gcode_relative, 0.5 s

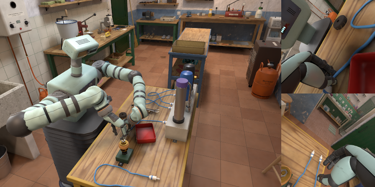R 473 -318 1073, 0 0 -100, 97 -26 0, 23, tips 13 22 104, 18 57 105, 3 57 105. L 401 -84 874, -3 -12 -99, 96 -26 0, 1, tips 12 -29 105, 21 -44 106, 6 -41 106. Base. Camera 772 -902 1662, -27 82 -50, 95 31 -2

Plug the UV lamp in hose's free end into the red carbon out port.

T1 G91 G1 X0.0 Y0.0 Z0.0 A0.0 B0.0 C0.0 S22.5
T2 G91 G1 X0.3 Y0.0 Z9.3 A0.0 B0.0 C0.0 S0.0
